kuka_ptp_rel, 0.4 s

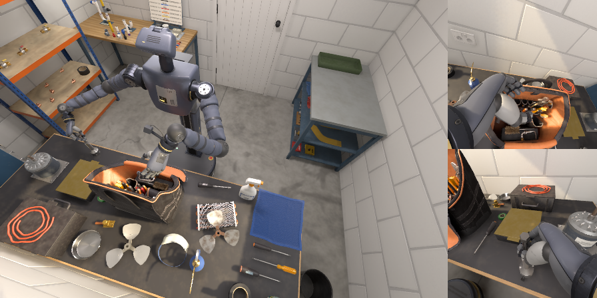R joints -13 56 25 68 107 -74 -30, 401 -544 181, -1 63 -77, 100 2 0, 0, tips 14 44 122, 18 53 124, 7 44 67, -10 41 59, -21 41 54. L joints 65 33 -25 105 62 -94 84, 586 128 539, 8 -76 -65, -93 -28 22, 49, tips 15 -15 124, 21 -79 125, 4 -79 126, -12 -80 122, -27 -82 109. Torso joints 757. Base. Camera 844 532 1250, -53 -12 -84, -29 95 5

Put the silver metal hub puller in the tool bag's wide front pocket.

R: PTP_REL {A1 1.21, A2 0.29, A3 -0.44, A4 -2.10, A5 0.48, A6 -1.10, A7 -1.00}
R: GRIP(6.7)
R: SET_thumb({thumb_x -1.5, thumb_y -25.3, thumb_z 6.8})
R: SET_index({index_x -3.2, index_y 22.5, index_z 6.1})
R: SET_middle({middle_x 0.0, middle_y -1.0, middle_z 4.7})
R: SET_ring({ring_x 0.1, ring_y -1.6, ring_z 4.7})
R: SET_little({little_x -0.5, little_y 0.0, little_z 3.4})
L: PTP_REL {A1 0.04, A2 -0.06, A3 -0.06, A4 -0.04, A5 -0.05, A6 -0.01, A7 0.02}
L: GRIP(49.4)
